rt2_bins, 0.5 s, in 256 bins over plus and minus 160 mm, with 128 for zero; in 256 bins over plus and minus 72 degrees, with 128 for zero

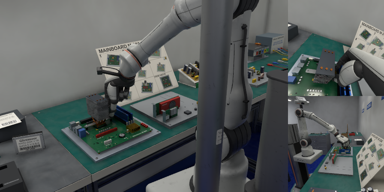R 558 139 49, 3 20 -98, 99 -14 0, 1, tips 20 51 176, 23 82 178, 9 64 89, -14 61 80, -31 59 73. Base. Camera -427 494 534, 82 -43 -38, -48 -88 -4

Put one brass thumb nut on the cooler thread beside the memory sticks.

0 128 128 128 128 128 128 240 126 116 130 127 141 131 128 128 128 128 128 128 127 128 127 128 128 128
